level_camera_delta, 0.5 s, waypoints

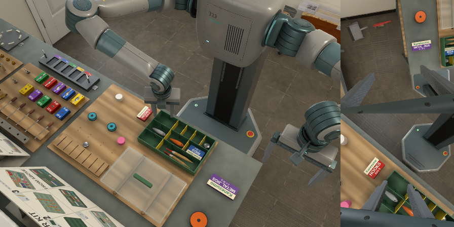R -41 969 682, 0 99 15, 100 1 -6, 56. L 333 794 354, 0 100 0, -82 0 57, 128. Base. Camera 1053, -1 82 57, 100 1 0

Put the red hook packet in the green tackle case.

R437530575484560504500 L500500500500500500500 B500500500
